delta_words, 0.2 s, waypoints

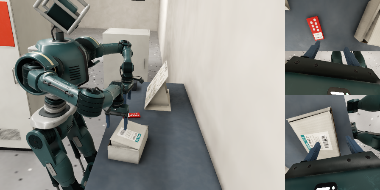R -107 615 996, 0 100 -1, -98 0 21, 80. L -73 594 1266, -1 100 0, -26 0 -97, 76. Base. Camera 753, 2 40 92, 100 -4 0

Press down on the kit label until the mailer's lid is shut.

R down 25 away 2 tipaway 0 L right 0 B500500500
